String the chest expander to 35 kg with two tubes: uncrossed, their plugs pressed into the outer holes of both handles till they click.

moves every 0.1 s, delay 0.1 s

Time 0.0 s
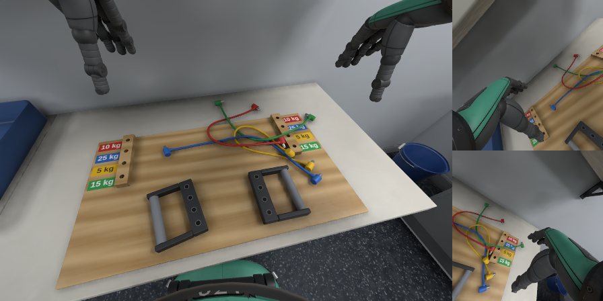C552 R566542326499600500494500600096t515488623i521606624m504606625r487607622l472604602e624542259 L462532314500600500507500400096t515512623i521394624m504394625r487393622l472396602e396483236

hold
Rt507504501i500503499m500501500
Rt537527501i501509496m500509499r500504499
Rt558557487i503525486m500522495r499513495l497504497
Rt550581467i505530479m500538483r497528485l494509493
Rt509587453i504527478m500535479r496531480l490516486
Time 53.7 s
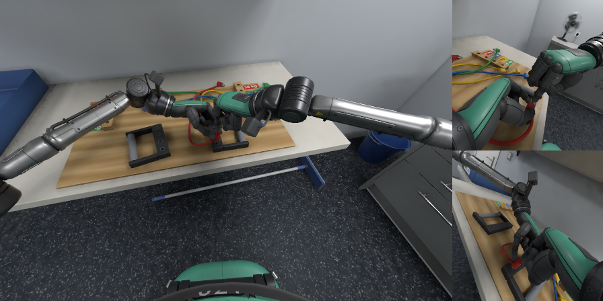C552 R500586336469594516430466563000t521544581i517548625m506543575r490540566l478539560e610548279 L496592335559561447435496424005t515467624i515438625m507455562r490457556l478459551e405563273

R500510499 L500505500
hold
R500501500
L500501499
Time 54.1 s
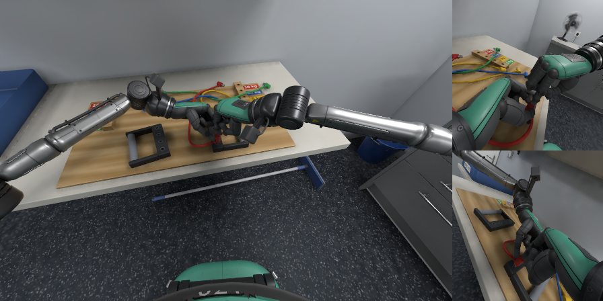C552 R500589336469594515430466563000t521544581i517548625m506543575r490540566l478539560e610550279 L496594336559561447435497424005t515467624i515438625m507455562r490457556l478459551e405564273

R500500500
hold
hold
R500501500 L499501500499500498500
R500503500 L498501500498500496500
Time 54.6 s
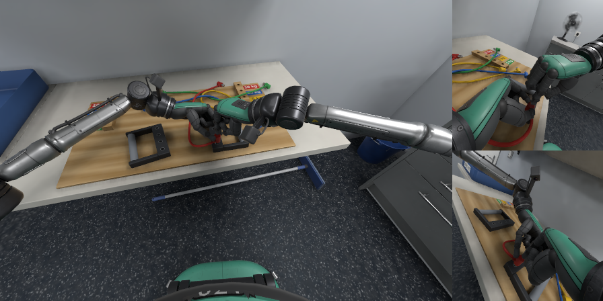C552 R500589336469594516430466563000t521544581i517548625m506543575r490540566l478539560e610550279 L496594335559561447435497424005t515467624i515438625m507455562r490457556l478459551e405564273

R500505500 L498502500499500496500
R500505500
R500506500 L501503500
R500507500i500499500 L501504499
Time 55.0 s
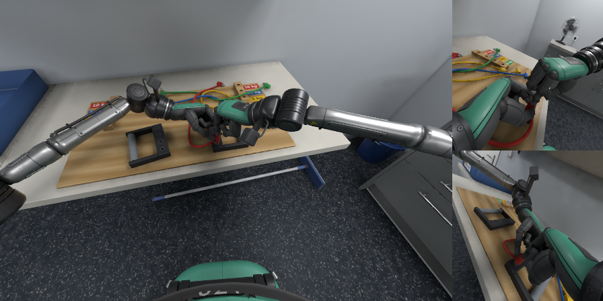C552 R500591336469594516430466563000t521544581i517548625m506543575r490540566l478539560e610551278 L496594336562558447435499424005t515467624i515438625m507455562r490457556l478459551e405566272

R500508500i500498499 L501505499
R501510500i500499500 L500505500
R502510500500500500500i500501500 L500503500
R502512499 L499503500
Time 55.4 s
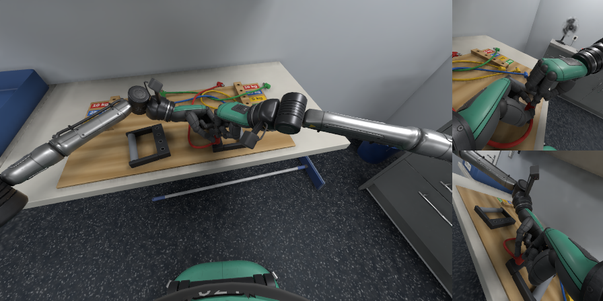C552 R499592336468593516430466563000t521544581i518546624m506543575r490540566l478539560e609552278 L496595336562558446435499424005t515467624i515438625m507455562r490457556l478459551e406566272

R503515499 L500503500
R503517500i500501500
hold
Ri499501500 L499501501
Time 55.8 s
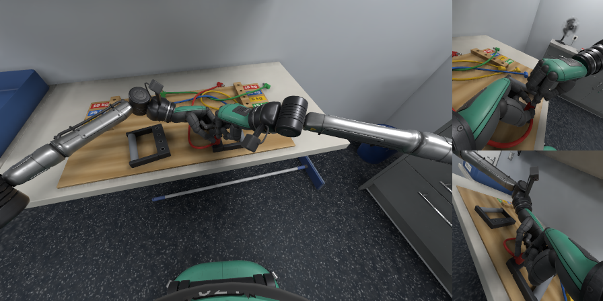C552 R500594336467593517430464562000t521544581i517548624m506543575r490540566l478539560e610553278 L496596336562558447435499424005t515466624i515438625m506455562r490457556l478459551e406567272

R502513500
hold
hold
Lt502496499i501506498
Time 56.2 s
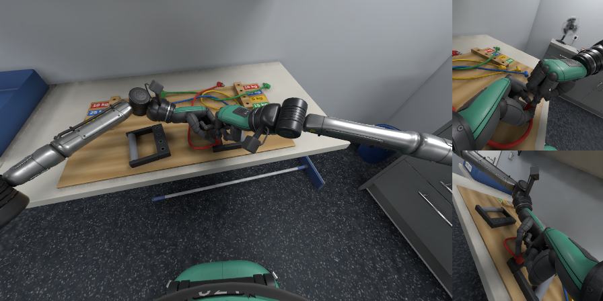C552 R500594336467593517430464562000t521544581i517548624m506543575r490540566l478539560e610553278 L496597336562558447435499424005t514466624i515438625m506455562r490457556l478459551e406567272

Ri499501500 Lt501500500i500501500
Lt500501500i500499500
Lt500502500i500499500
Lt500502500i500498500
Lt500503500i500498500
Lt500509500i500492499m500501504r500502504l500500502
Lt501509500i500494499r500501503l500501503
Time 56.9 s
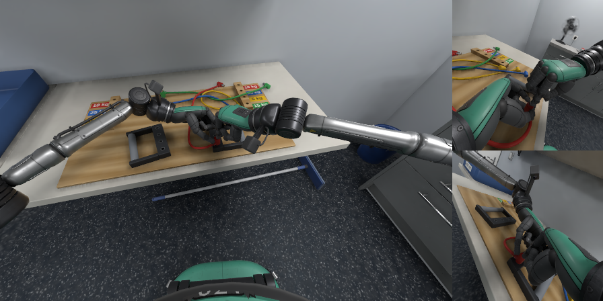C552 R500594336467593517430464562000t521544581i517549625m506543575r490540566l478539560e610553278 L496596336562558447435499424011t514470624i515433626m506455563r490457556l478458551e406567272

Li500496500m500502507r500502507l501503504
Lm500501507r500500504l501502505
R502512501 Lm500500506r500500504l500500503
R502511501i500501500 Lm500500504r500500502l500500503
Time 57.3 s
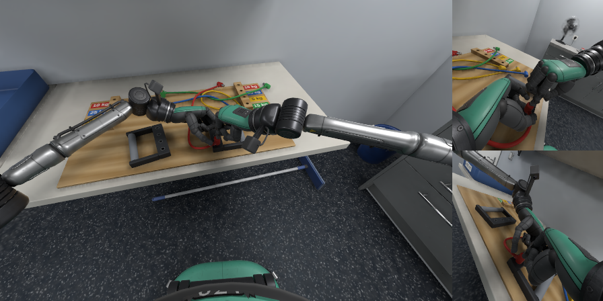C552 R500594336467593517430464562000t521544581i517549625m506543575r490540566l478539560e610553278 L496596336562558447435499424020t515478624i515428625m507457571r490459562l479461557e406567272

R501508501 Lr500500502
R499502502
R498496502 L496495504r500501501l501500501e498494502
R499490502i499502500 L489487510r500501501e497490504
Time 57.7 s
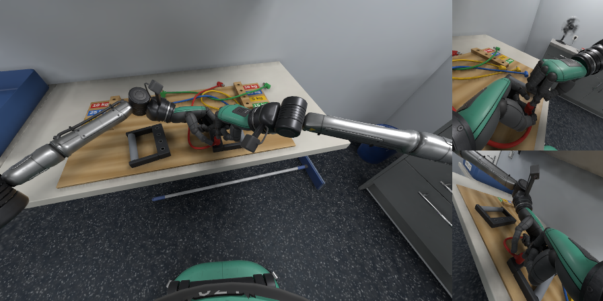C552 R500594336468593516430465563000t521544581i517547624m506543575r490540566l478539560e610553278 L496596336562558446435499424020t515478624i515428626m507457574r490459565l478461559e406567272

R499485500 L478477517501500501500
R499485500i500501500 L468469521502501503500r500500501
R496485501 L461467523506503507500
R491485503 L459470522510506511500
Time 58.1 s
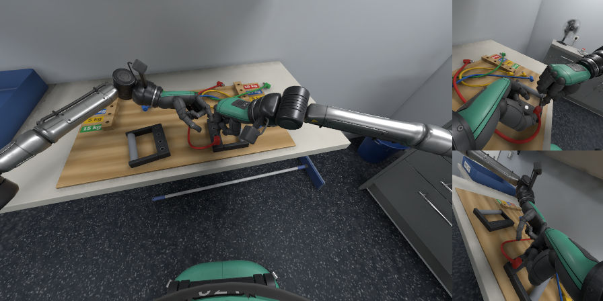C552 R499589336468594516430466563000t521544581i518546624m506543575r490540566l478539560e609551279 L486586342560560447435498424020t515478624i515428626m507457574r490460566l479461559e404562274

R486485505i500501500 L460476520513507514500
R483488506 L461481518515508515500
R482491506i500501500e485497514 L462488516516508516500
R480492506i499503501 L463493515517508516500
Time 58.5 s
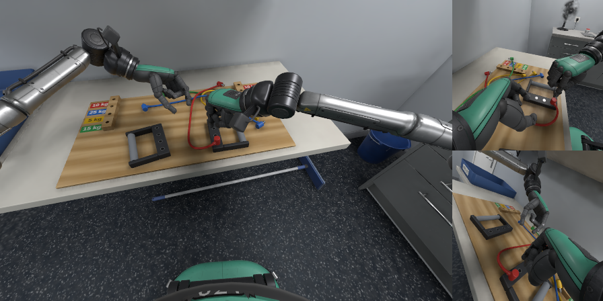C552 R493583338468594516430466563000t521543581i518545623m506543575r490540566l478539560e604549284 L467578352539581457427499431020t515478624i515428626m507457574r490459566l479461559e404550278

R480494507 L463498514518508515500e494484500
R479496507i499504501 L464501514518508514500e493486498
R479497507i500502501 L464504514518508514500
R479498507 L464506514518508514500
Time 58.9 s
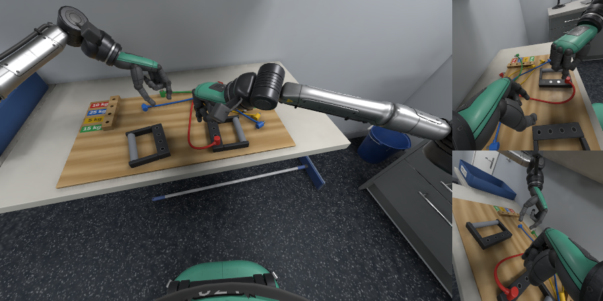C552 R485581341468594515430466563000t521543581i518546624m506543575r490540566l478539560e599549288 L454578357520594473421500439020t515478624i515428626m507457574r490459566l479461559e402546278

R480498507 L462509514519508513500
R481499507 L461512514519508512500
R483499506 L461517514518507511500
R486500505 L461521514516506509500
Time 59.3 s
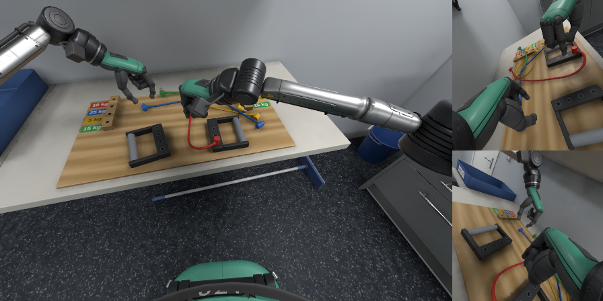C552 R478581344468594515430466563000t521544581i518548624m506543575r490540566l478539560e591550293 L438582364502600497415500448020t515478624i515428626m507457574r490459566l479461559e399545275

R491500503 L468523512512505507500
L478522508507503504500
L489518504503501502500
L495512502
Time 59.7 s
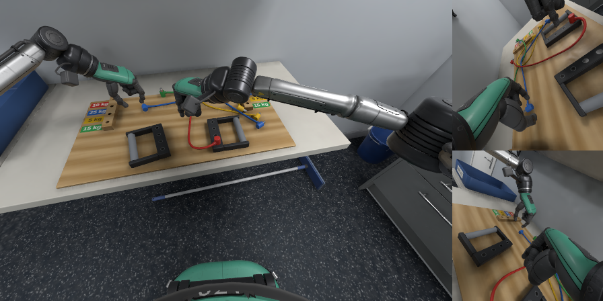C552 R474581345468594516430466563000t521544581i518548625m506543575r490540566l478539560e587550294 L426591369494599511412500453020t515478624i515428626m507457574r490459566l479461559e397548272

L498506501
hold
hold
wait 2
L500500500
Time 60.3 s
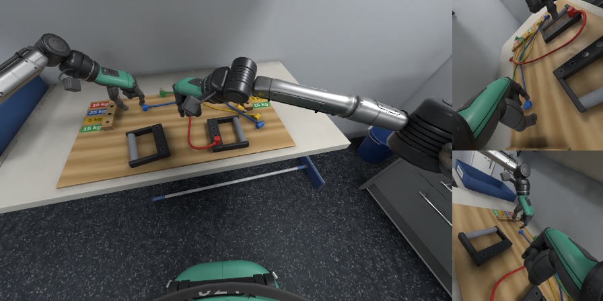C552 R474581345468594516430466563000t521544581i518548625m506543575r490540566l478539560e587550294 L425593370494599512412500453020t515478624i515428626m507457574r490459566l479461559e397549273

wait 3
L502501502504501502500
L503503505509501504500e494500494
L503505506513501507500
L503506506516501509500
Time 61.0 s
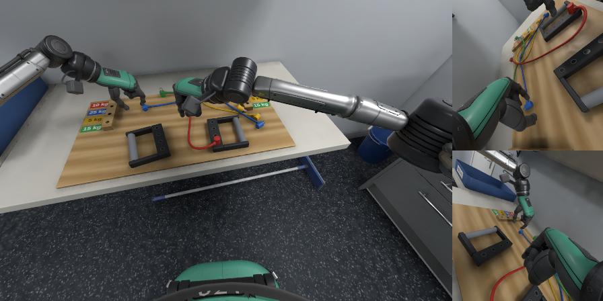C552 R474581345468594516430466563000t521544581i518548625m506543575r490540566l478539560e587550294 L426594371491598517411500454020t515478624i515428626m507457574r490459566l479461559e396549272

L504507505518501509500
L504507505518501509500
L503508505518501509500
L503508505518502509500
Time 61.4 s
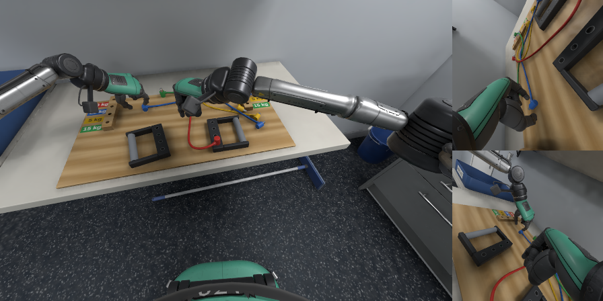C552 R474581345468594516430466563000t521544581i518548625m506543575r490540566l478539560e587550294 L427596374480590539411500455020t515478624i515428626m507457574r490459566l479461559e392551266

L503509505518502509500
L503510505516501508500
L503512504511501505500
L502512503506501503500
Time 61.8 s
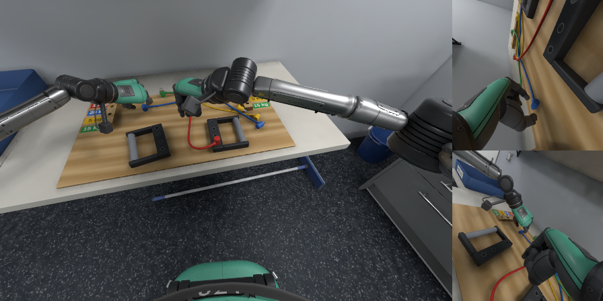C552 R474581345468594516430466563000t521544581i518548625m506543575r490540566l478539560e587550294 L428599377471575559410500457020t515478624i515428626m507457574r490459566l479461559e390554262

L501510503503500501500
L501506502502500501500
hold
hold
